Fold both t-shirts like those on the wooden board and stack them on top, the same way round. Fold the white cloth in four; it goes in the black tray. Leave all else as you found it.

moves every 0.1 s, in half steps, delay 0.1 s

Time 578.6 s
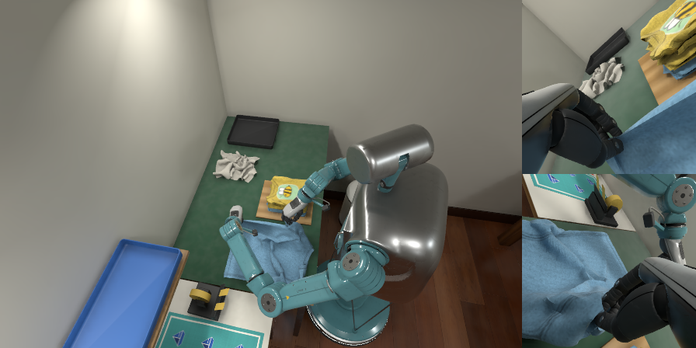C551 R518770395505600501407505465000t515542622i521555625m504552623e572761455 L460783405498598520508520402000t516459623i522446625m504445624e498748313

R493504456504484493500e455470495 L497502477511500500500
R491506455503482491500e455468492 L496506476510500501500
R491508455501482493500e459468490 L496506479510500501500
R493510456501484493500e462470487 L497508477508498500500
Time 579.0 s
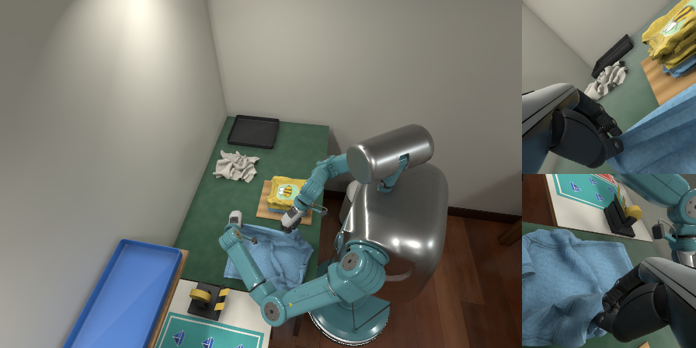C551 R517771386510599505412511454000t515542622i521555625m504552623e563755454 L460784401498596527507527404000t516459623i522445625m504445624e500749307

R493514459503486494500e470480482 L497510480508500500500
R493518459503486494500 L497510483508500500500
R494524463503486494500 L497514483508500500500
R493528465503486494500 L498514484508500500500
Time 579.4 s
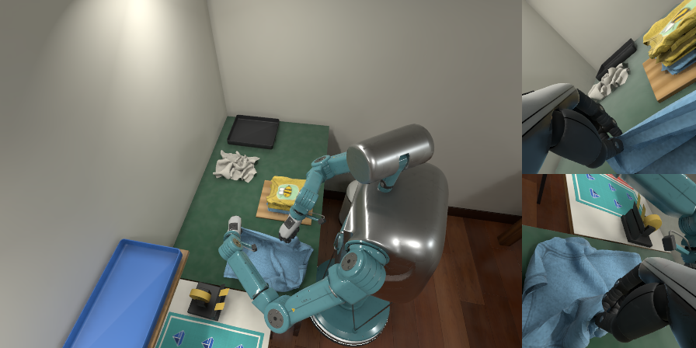C551 R515775378514599509418516445000t515542622i521555625m504552623e556750450 L459785397498594533508533406000t516458623i522445625m504445624e503751303

R494532466501488496500 L498516484507500501500
R496534467501488496500 L497516486507500501500
R497536472503490497500 L499518487507500501500
R497536475503492497500e489494483 L499520490507500501500
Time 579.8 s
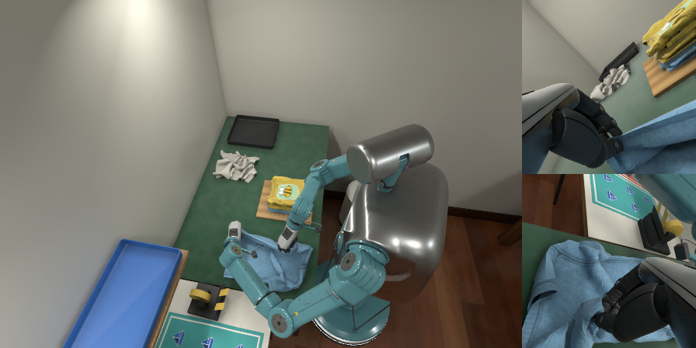C551 R514781371516598512424520439000t515542622i520555625m504552623e554751444 L459789394497592539507539408000t516458623i522445625m504445624e506753300

R496536479503494497500e484484493 L500520492
R496532482501496496500e482480496 L499516493504500499500
R499526487e486484497 L499512496503500500500
R500520492501498499500e492490500 L500510497503500500500
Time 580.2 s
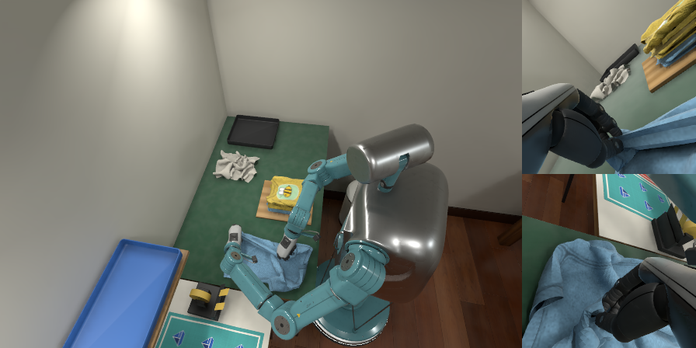C551 R513788367518597515427524436000t515542622i520555625m504552623e551748441 L459792392497591542507542409000t516458623i522445625m504445624e508755299

Re496494499 L500506500
R500504497
hold
hold
hold
